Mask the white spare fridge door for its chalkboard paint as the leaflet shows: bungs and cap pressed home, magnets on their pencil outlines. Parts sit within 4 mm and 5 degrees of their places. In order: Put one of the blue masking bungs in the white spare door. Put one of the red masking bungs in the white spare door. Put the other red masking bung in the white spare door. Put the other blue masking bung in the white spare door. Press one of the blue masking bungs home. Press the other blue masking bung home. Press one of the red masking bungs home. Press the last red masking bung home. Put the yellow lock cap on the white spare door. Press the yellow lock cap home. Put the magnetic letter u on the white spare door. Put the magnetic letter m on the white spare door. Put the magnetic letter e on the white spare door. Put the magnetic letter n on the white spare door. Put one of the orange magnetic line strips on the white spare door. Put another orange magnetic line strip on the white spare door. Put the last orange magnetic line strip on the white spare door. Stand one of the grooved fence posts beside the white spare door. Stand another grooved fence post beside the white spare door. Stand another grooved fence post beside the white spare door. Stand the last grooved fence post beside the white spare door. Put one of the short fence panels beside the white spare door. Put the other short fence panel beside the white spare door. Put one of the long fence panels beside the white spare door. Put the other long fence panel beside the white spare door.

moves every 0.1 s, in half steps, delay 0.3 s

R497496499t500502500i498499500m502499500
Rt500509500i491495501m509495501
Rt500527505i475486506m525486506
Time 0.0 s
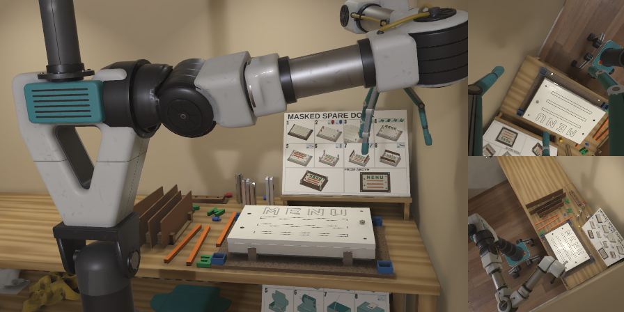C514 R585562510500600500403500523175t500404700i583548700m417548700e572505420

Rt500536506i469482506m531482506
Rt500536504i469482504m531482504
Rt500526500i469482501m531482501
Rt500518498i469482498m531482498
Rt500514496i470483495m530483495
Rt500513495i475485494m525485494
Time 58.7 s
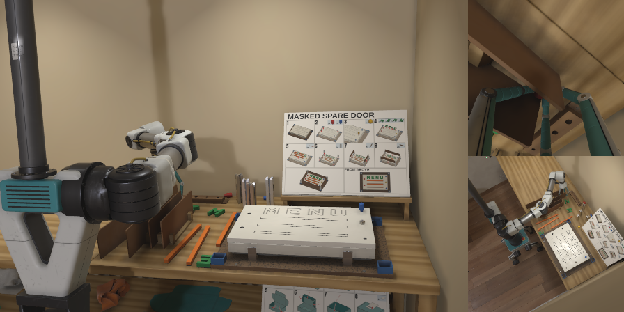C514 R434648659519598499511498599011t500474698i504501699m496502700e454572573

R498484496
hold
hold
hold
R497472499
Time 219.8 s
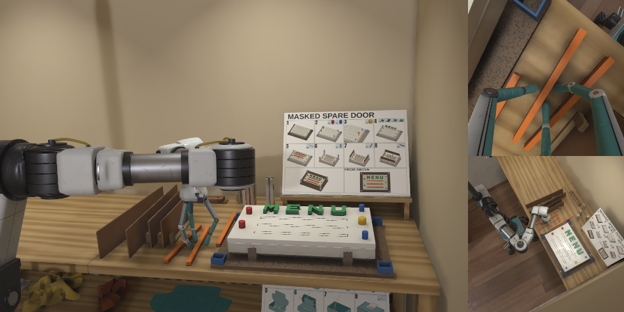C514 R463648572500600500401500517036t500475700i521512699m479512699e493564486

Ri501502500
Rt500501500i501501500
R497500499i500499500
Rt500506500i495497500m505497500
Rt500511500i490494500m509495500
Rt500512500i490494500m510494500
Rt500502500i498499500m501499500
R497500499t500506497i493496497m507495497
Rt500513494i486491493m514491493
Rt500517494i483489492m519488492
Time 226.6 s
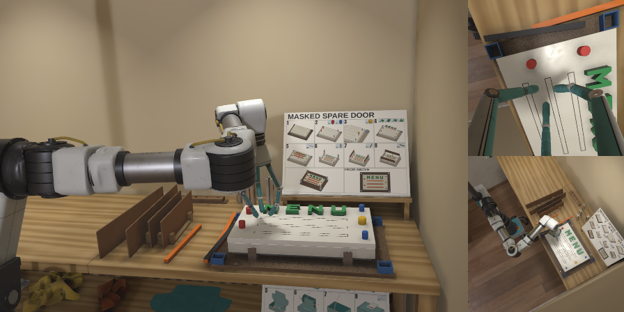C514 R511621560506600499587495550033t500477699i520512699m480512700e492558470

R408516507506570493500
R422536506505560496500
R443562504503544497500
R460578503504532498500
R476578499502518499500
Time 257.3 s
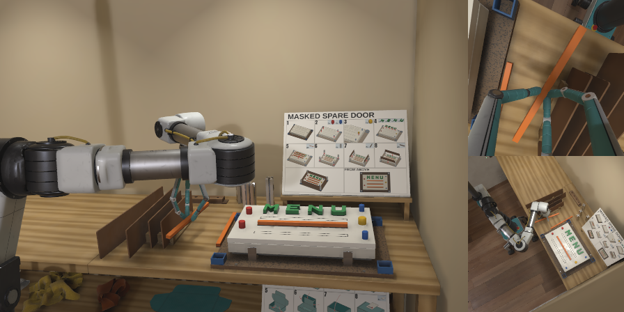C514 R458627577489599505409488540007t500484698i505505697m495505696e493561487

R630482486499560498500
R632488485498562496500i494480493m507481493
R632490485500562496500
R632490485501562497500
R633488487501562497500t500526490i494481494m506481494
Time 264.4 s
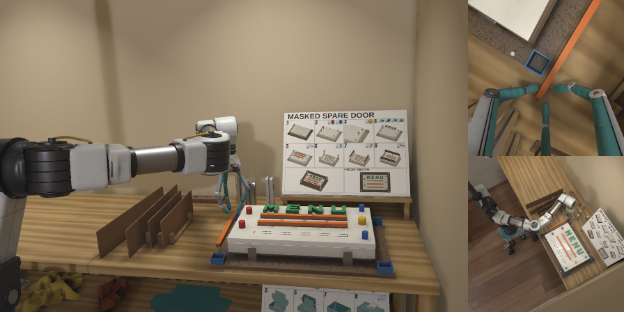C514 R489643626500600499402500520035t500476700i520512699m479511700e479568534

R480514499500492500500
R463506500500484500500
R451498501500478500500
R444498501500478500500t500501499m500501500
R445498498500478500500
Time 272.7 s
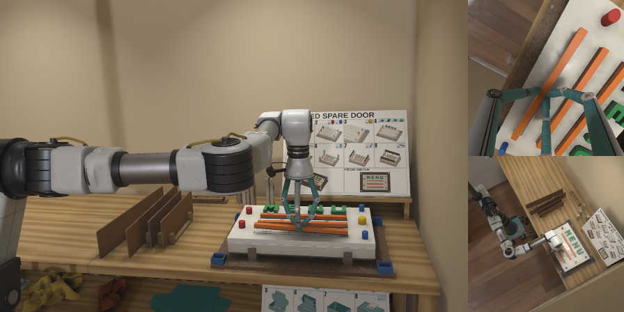C514 R538627543499600500523501597007t500483698i505504697m495504697e491557463

hold
hold
hold
hold
Rt500514495i496492497m503492497
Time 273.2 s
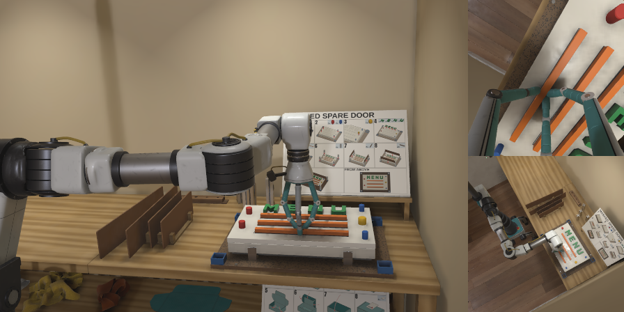C514 R539630544500600500520500598008t500483698i505504697m494504697e491557464

Rt500501500i500500501m500500501
Rt500499500i501500500m499500500
Rt500499500i502500500m498500500
Rt500498500i502500500m498500500
Rt500498500i503501500m497501500
Rt500494500i512505501m489505501
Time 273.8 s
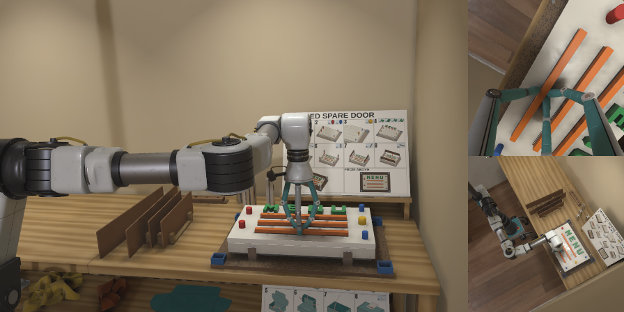C514 R539630544500600500520500598011t500481699i505505697m494505697e491557464

Rt500493501i512506502m489506502
Rt500495501
Rt500497501i504502501m496502501
Rt500499500
Rt500507498i493496498m507496498
R497486499t500514496i484490494m517490494
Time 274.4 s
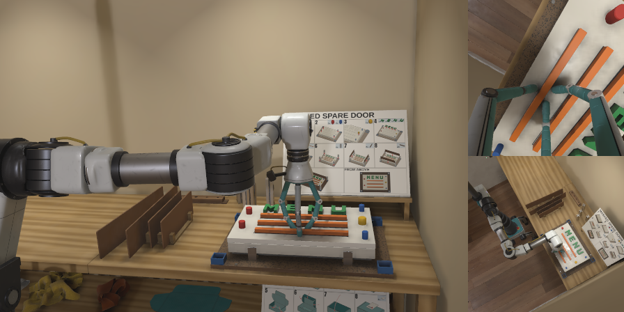C514 R539630544500600500520500598032t500474699i517511699m482511699e491557464

R497464499t500521494i475485490m525485490
R496440502500502500500t500497503i509505503m492505503
R492422507500506500500t500493503i516508505m484508505
R489424520502514499500t500488504i515510505m485510505
R485436536502522499500i505503501
R478456558504536498500m499501500
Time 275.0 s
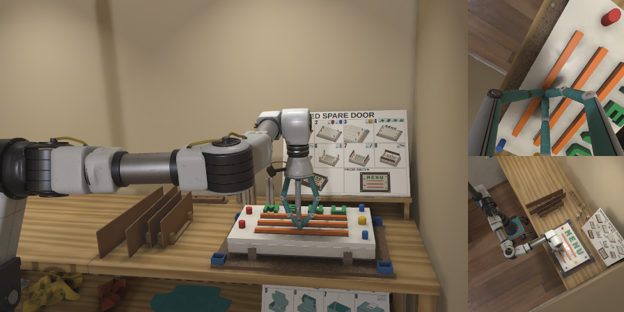C514 R539624544500600500521500598013t500484698i510505697m490505697e491557464

R469476584506552498500
R463490601506564500500
R459496612506572500500
R457498617508576499500
R456498619508578499500
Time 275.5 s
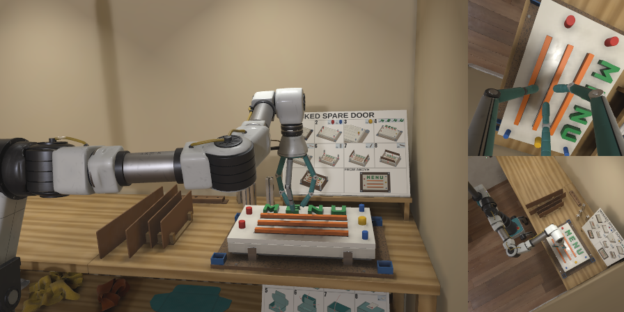C514 R535613554501600502540498592033t500477700i520511699m480511699e492558471

R456498621511578500500e496508590
R456498621512578502500
R458498621512578502500
R458498619512578502500
R458498619510578503500
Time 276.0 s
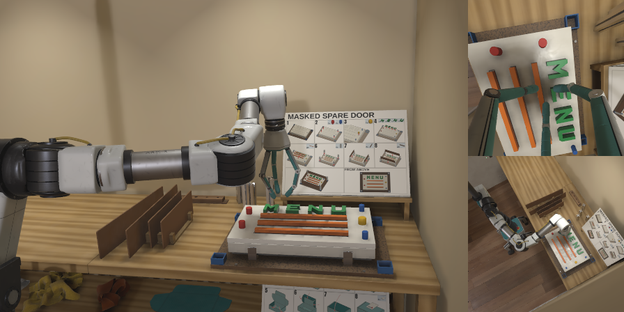C514 R527613580503600506583494556033t500477700i520511699m480512699e493561491

R456498619512576504500
R458498619512576504500
R458498614512574504500
R462498602510566504500
R467500584510554504500
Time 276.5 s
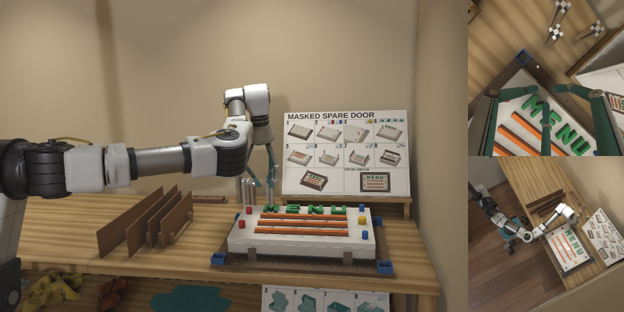C514 R518614610506599511600494494033t500477700i520511699m480512699e487563517

R477506559508540503500
R485514536507526501500
R492516518e490506517
R496510506e496500506
hold
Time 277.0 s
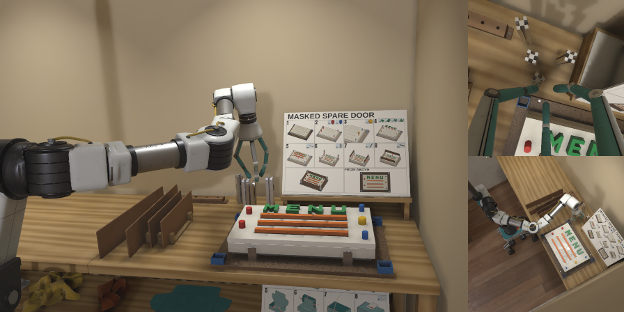C514 R511615629508599514588500453033t500477700i520511699m480512699e480564532

hold
R497498497
hold
Rt500490500i494497501m506497501
hold
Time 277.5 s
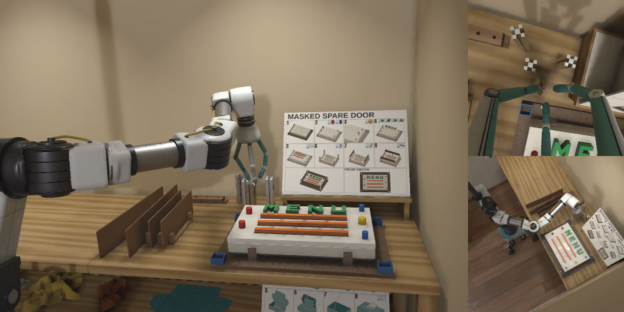C514 R511617631509598516587500450033t500477700i520511699m480512699e480564532

Rt500490500i494496501m506496501
Rt500490500i492495500m508495500
Rt500491500i491495499m508495499
Rm507496499
hold
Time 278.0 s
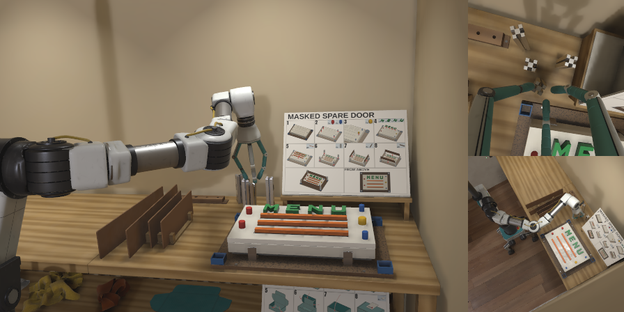C514 R511617631509598516587500450032t500467700i514508700m486509700e480564532

hold
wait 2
R499518498500502500500
R499538498498502501500
R498550496
R496546500
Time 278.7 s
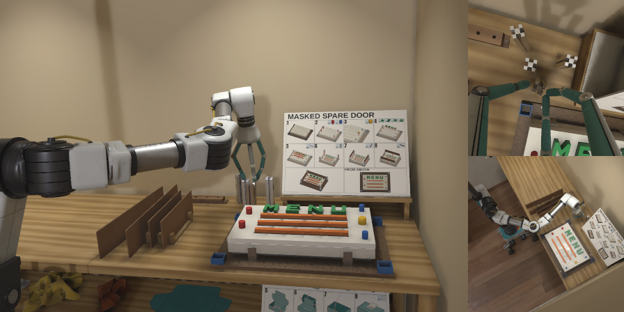C514 R511617631509598516587500450025t500458700i506503700m494503700e480564532

R495528498
R495512498
hold
hold
hold
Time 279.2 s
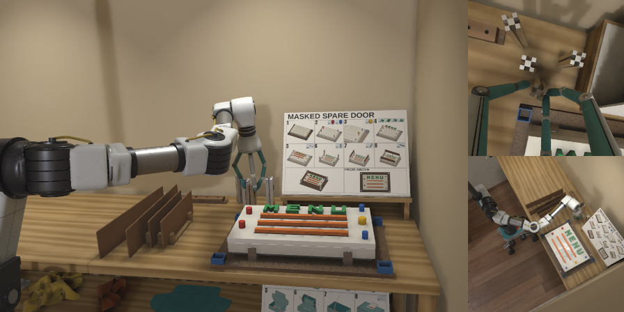C514 R511626631509599515586500449025t500458700i506503700m494503700e479568532

Rt500505500i496498500m504498500
hold
Rt500505500
Rt500505500
Rt500505500
Rt500506500
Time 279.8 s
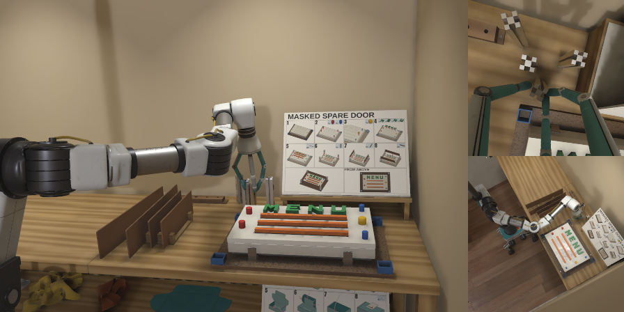C514 R511627631509599515586500449020t500462700i505502700m495502700e479568532

Rt500504499i493496497m507496497
Rt500511497i484491492m516491492
Rt500518495i475486487m525486487
Rt500520495i473485486m527485486
Rt500520495i473485486m527485486
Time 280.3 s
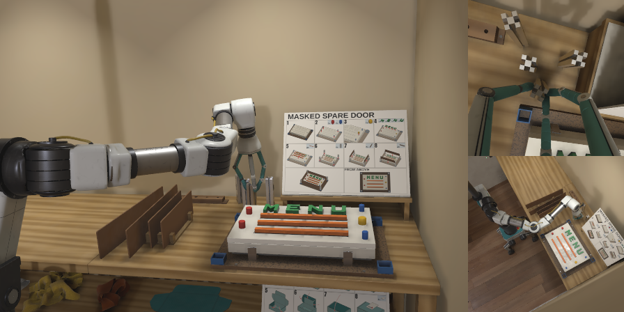C514 R511627631509599515586500449017t500467700i505502700m495502700e479568532

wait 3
R497482497
R497458497
R494430490500494500500
R488406477499486498500
R484402455497474499500t500521494i471484484m529484484e518464471
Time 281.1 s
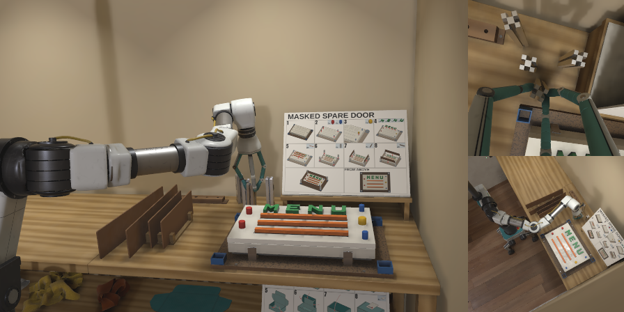C514 R511626631509599515586500449014t500469699i504501700m496501700e479568532

R477410432496462500500e528468447
R469430409494448500500e536478429
R462450390494436500500e540490408
R458466377494426500500e540498391
R455478369494422500500e536498386
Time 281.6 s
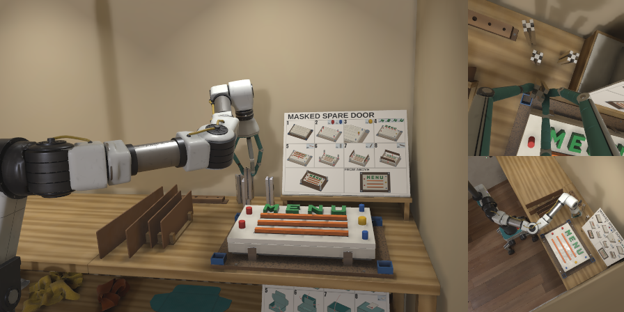C514 R509609625507599515592499461013t500469698i503502700m496502700e483561527

R455482367494420502500e529494380
R455482367494420502500
R455482367497420503500
R455482367497420503500
R455482367500420504500
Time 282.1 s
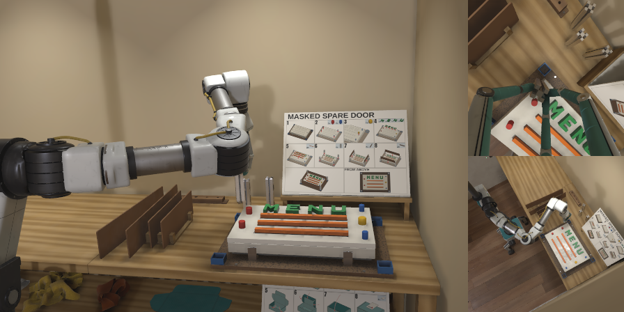C514 R500602599501599513599497514013t500469698i503502700m496502700e491560503

R455482367500420504500
R455486369502420504500
R456492371502422506500
R459508383502428506500
R464528400502440506500
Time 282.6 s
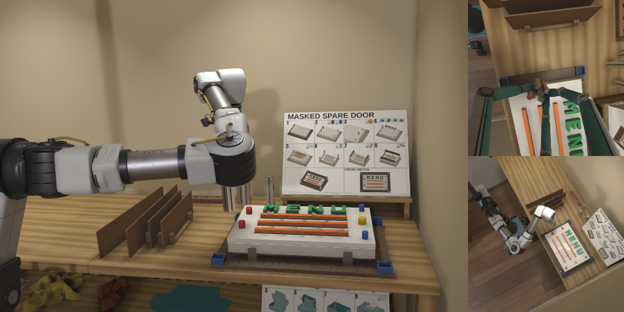C514 R491599570493599510574498567013t500469698i503502700m496502700e493557476

R472552425503454503500e474496414
R480574446502468504500
R486582467501478502500
R492574481
R495552493
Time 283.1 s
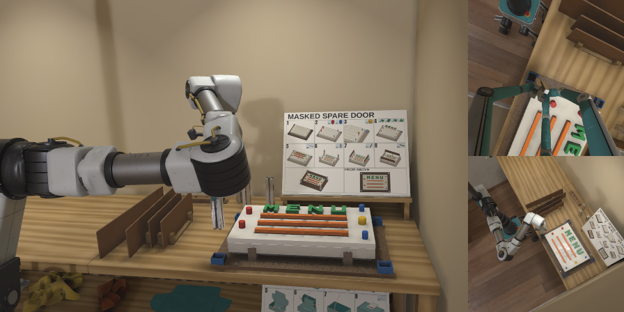C514 R482602546486599507532497595013t500469698i503502700m496502700e488554452

R497526497
hold
hold
hold
R499504498503504501500
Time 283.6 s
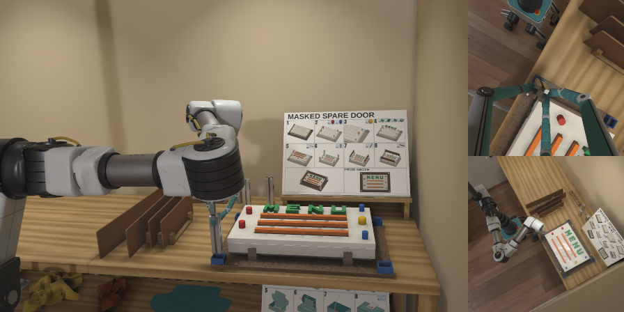C514 R481617542484599506523497597013t500469698i503502700m496502700e485554446

R501512497503506501500
R501520497
R499522498
R497524499
R497522499
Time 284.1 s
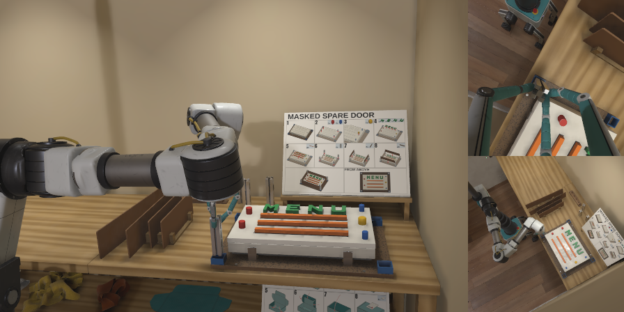C514 R481619542484598508525497597013t500469698i503502700m496502700e485553445

R497516497
hold
R497500499
hold
hold
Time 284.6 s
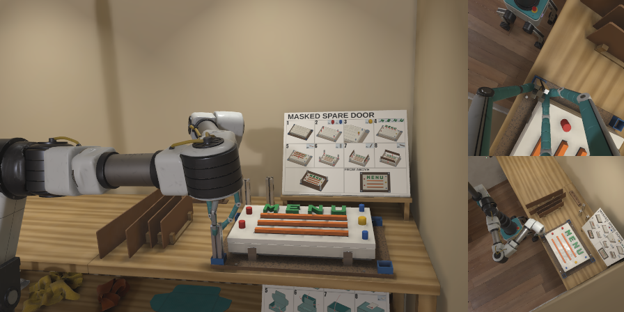C514 R481624542484598508525496597013t500469698i503502700m496502700e485553444

Rt500489500i502502500m498501500
hold
Rt500488501
Ri500501500
Rt500499501
hold
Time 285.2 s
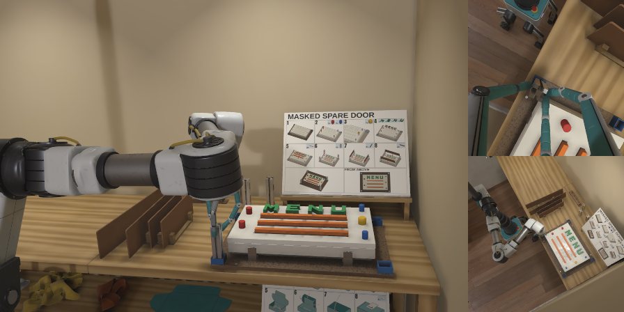C514 R481624542484598508525497597023t500460698i506503700m494503700e485553444

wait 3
R498496501
R499492503
R498472501
R498450501
R498434505502496499500
R500430515502492499500
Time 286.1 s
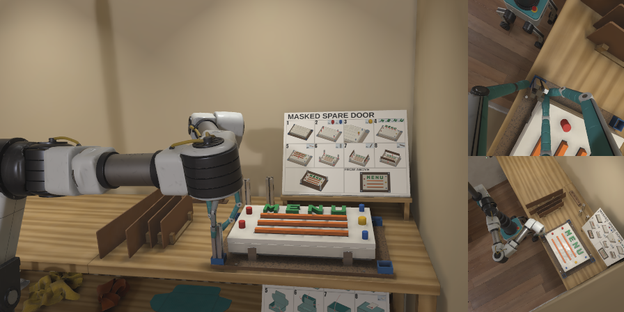C514 R481623542484598508525497597025t500457699i506503700m494503700e485553445

R504440535503484497500
R506456556504476494500
R510478582508464493500
R514492604509454490500
R518502618511448489500
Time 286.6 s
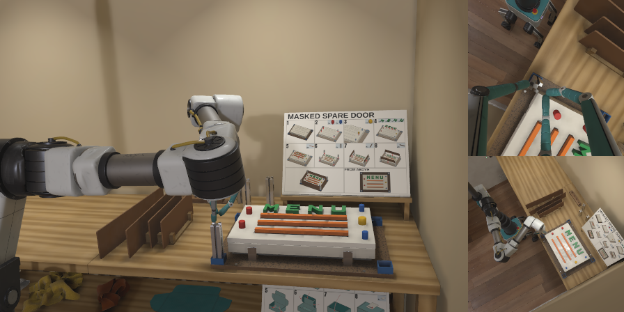C514 R482612545485598508521495598025t500457699i506503700m494503700e486553448

R516504625510446487500
R517504627510446487500
R516502625511446485500e508518620
R516504625511446485500e501512618
R517502627510446483500
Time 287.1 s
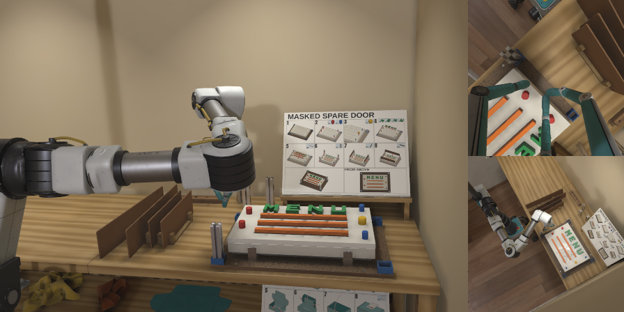C514 R486610567488599510487489599025t500457699i506503700m494503700e492557470

R517502627508446484500
R517504627508444484500
R516504625507444484500
R516504625507444484500
R516504625506446483500
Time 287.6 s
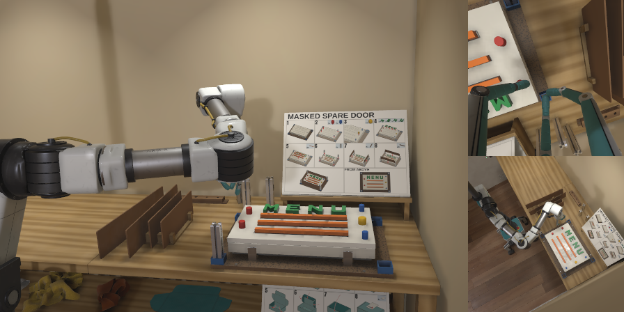C514 R491611596494599512448486584025t500457699i506503700m494503700e492561497

R517504627506446483500e449494618
R517502622506446483500
R517500616506448483500
R515502600505456485500
R511506580504466488500
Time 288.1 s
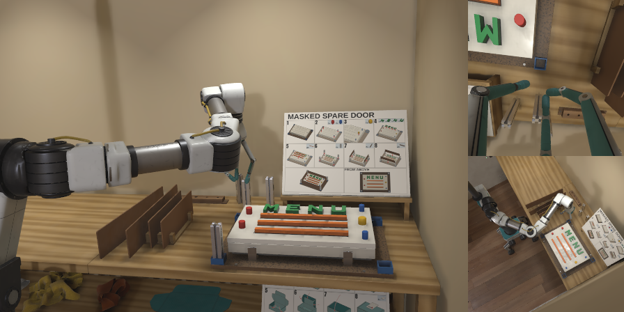C514 R496613627499599514414492551025t500457699i506503700m494503700e481561529

R506512552503478490500
R502518527501486493500
R502514510
hold
R497500499502500499500
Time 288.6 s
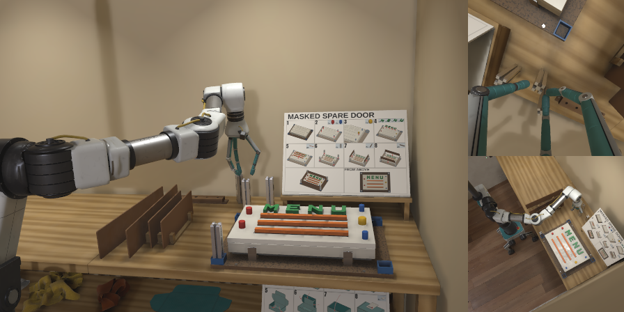C514 R499615646503599516403499525025t500457699i506503700m494503700e470559546

hold
hold
R494510496
R490522497
R490534497
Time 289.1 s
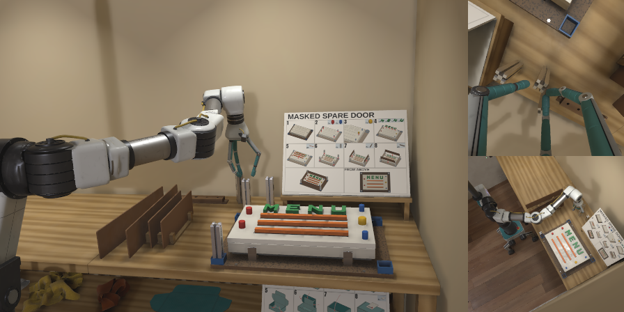C514 R500617647504598517403500523025t500457699i506503700m494503700e469560547

R495538498
R498534496
R500526496
R500514496
hold
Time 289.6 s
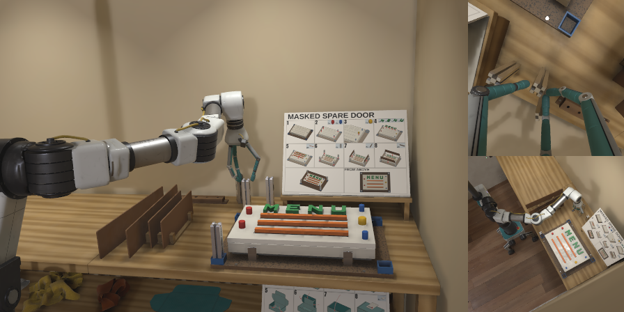C514 R499623647504598517403500523025t500457699i506503700m494503700e470564546

R497498497
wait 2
Rt500505500i496498500m504498500
hold
Rt500505500
Rt500505500i497499499
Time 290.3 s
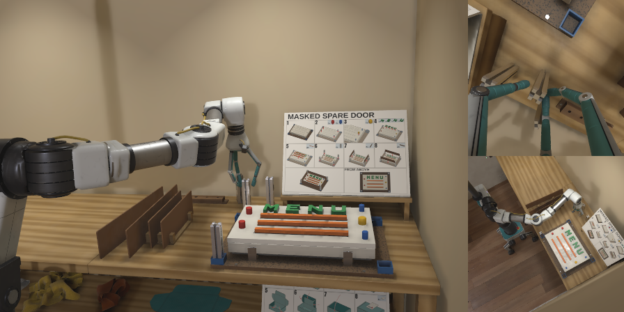C514 R499626647504598517403500523025t500458699i506503700m494503700e470565545

Rt500505500
Rt500505500
Rt500504499i492496496m509496496
R497494497t500511497i483491492m517491492
R497480493t500518495i475486487m525486487
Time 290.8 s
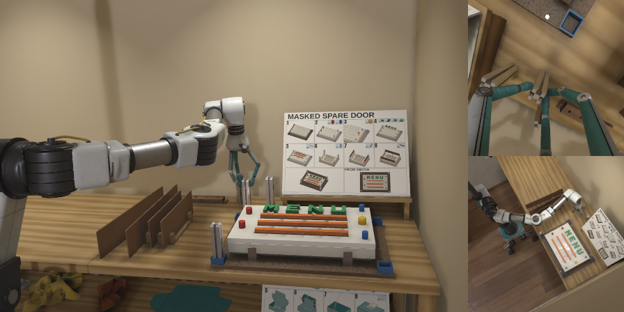C514 R499626647504598517403500523018t500465700i505502701m495502701e470565545

R495466483t500519495i473485486m527485486
R490460461i473485486m527485486e530488462
R487462436501500502500t500518496e548492433
R482464408t500521495i471484484m530484484
R480464387502500504500
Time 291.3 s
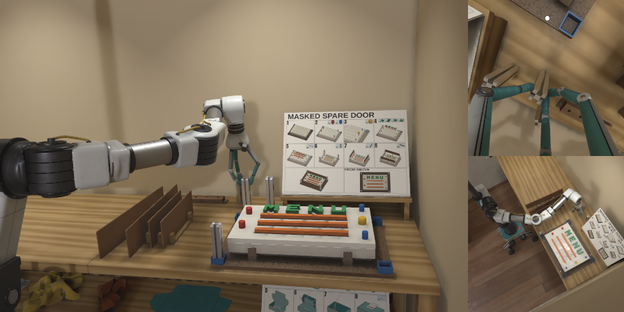C514 R499624646504598517403500523014t500468698i504501700m496501700e471564544

R477462380
R479464384500500504500
R481472406500498504500
R485486431
R490504459
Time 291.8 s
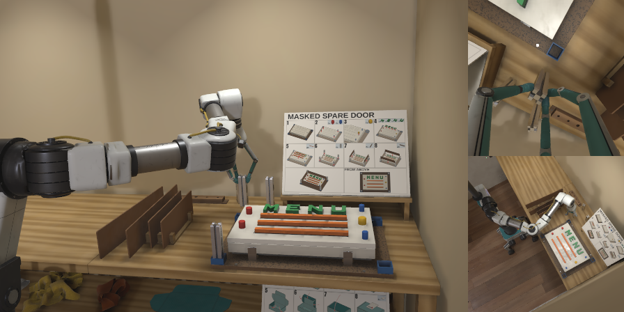C514 R496616625503598519403498523013t500468698i503501700m496501700e486563518

R491518478
R494518491
hold
hold
hold
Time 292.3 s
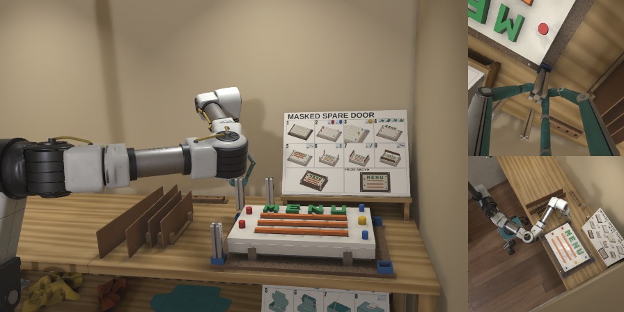C514 R493615613501598519403497522013t500468698i503501700m496501700e489563509

hold
R497504499499496498500
R497512499499492498500
R497518497499492498500
R497520497
R497524497
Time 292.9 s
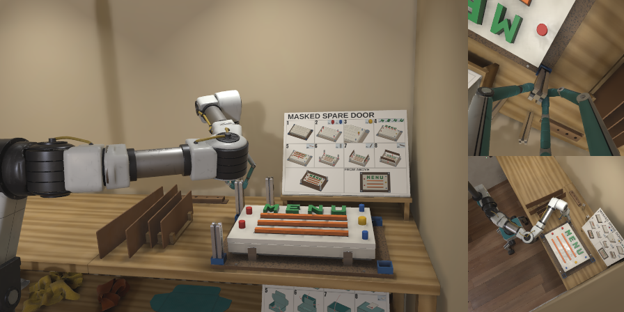C514 R493617613501598518403497522013t500468698i503501700m496501700e489564509

R497524497e501500497
R497518499e500502496
hold
hold
hold
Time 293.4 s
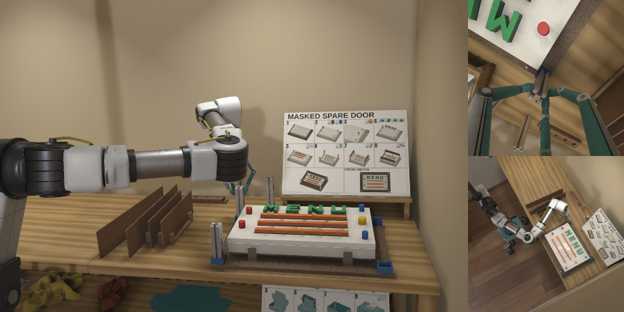C514 R493623613501598518402498519013t500468698i503501700m496501700e490565508

hold
Rt500489500i502502500m498502500
hold
Rt500488501
hold
Rt500500501
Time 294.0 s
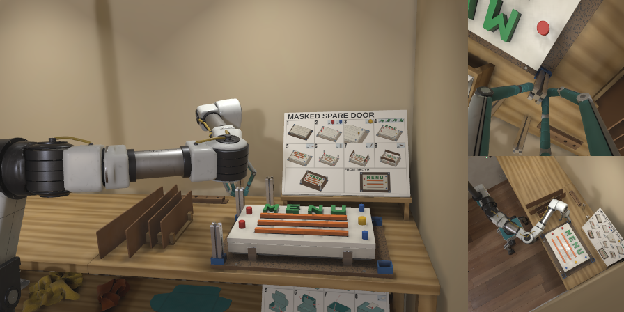C514 R493624613501598518402498519018t500464698i505501700m495501700e490565508

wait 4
R495496498
R493490499
R494472500
R496452502
R493440505
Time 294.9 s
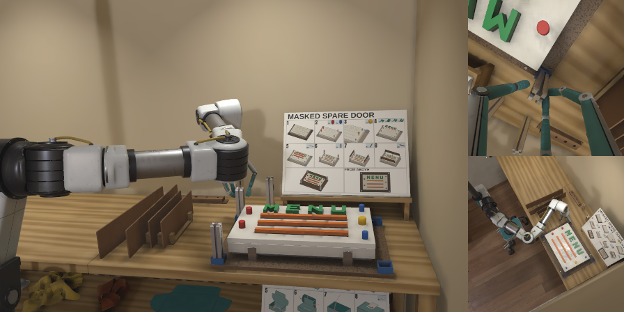C514 R493624613501598518402498519025t500458700i506503700m494503700e490565508

R486440514499500498500
R474454532498500494500
R460470551497502493500
R445482568498502490500
R439488574498504490500e465494583
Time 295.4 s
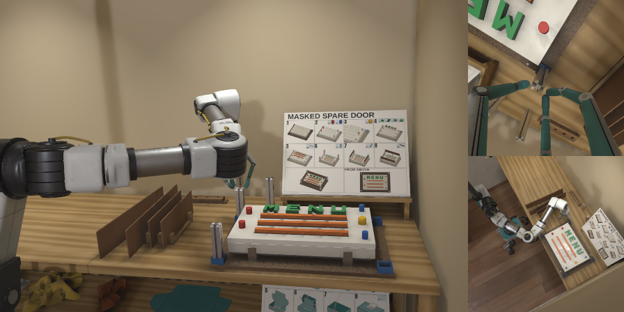C514 R492614614501598518402498519025t500458700i506503700m494503700e488563513

R445490568499504492500
R456492552500502494500
R473496530
R487496512501500497500
hold
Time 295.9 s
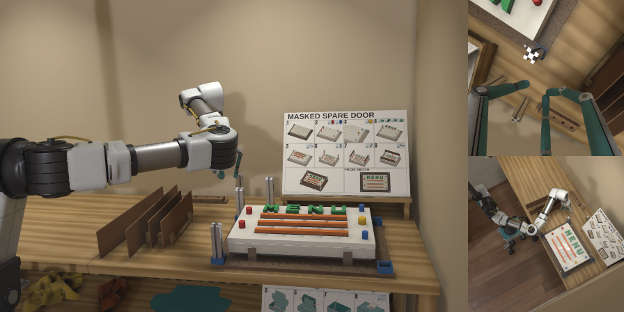C514 R482611629508598516402504521025t500458700i506503700m494503700e482561529

hold
hold
B500499500
B500494500
B500484500
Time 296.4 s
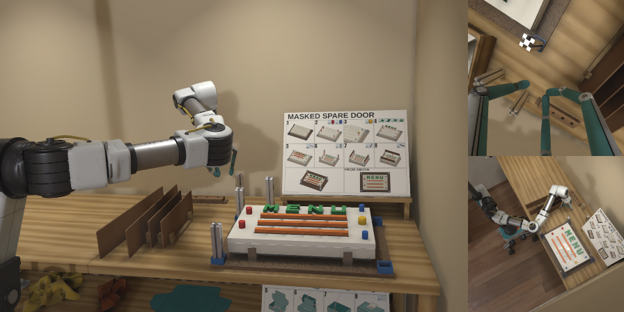C514 R480611632509598516402506521025t500458700i506503700m494503700e481561531

B499472500
B499461499
B499452499
B499445500
B499441500
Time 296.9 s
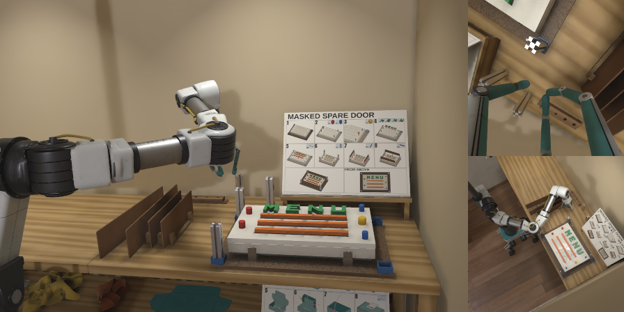C514 R484610631510598516402506521025t500458700i506503700m494503700e487562529

B499440499
B499441499
B498443499
B499447500
B499454500
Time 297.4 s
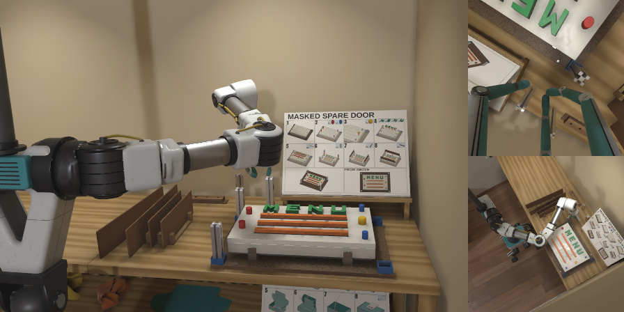C514 R516611622509598516402506521025t500458700i506503700m494503700e516562521

B499462499
B499472499
B500484500
hold
hold
